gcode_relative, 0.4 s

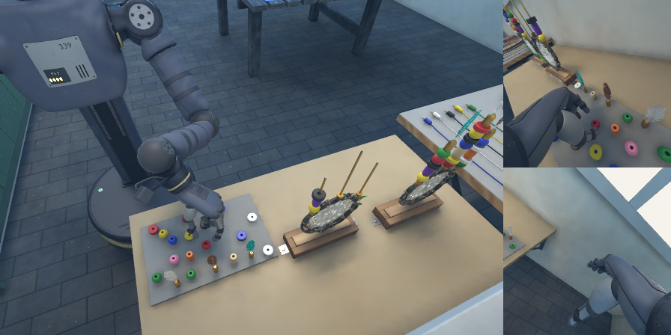R 540 -220 1035, 0 0 -100, 100 0 0, 96, tips 15 -12 123, 21 106 124, 4 106 125, -13 107 122, -28 104 102. L 620 198 777, 28 -18 -94, -54 -84 0, 18, tips 16 -23 124, 15 -70 125, 7 -43 74, -10 -40 66, -21 -39 60. Base. Camera 907 179 1362, -57 27 -77, 41 91 2

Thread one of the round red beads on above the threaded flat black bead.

T2 G91 G1 X2.8 Y-1.8 Z-26.3 A0.0 B0.0 C0.0 S16.9
T2 M100 (thumb) 0.1 -1.9 0.0
T2 M100 (index) 0.1 1.4 0.0
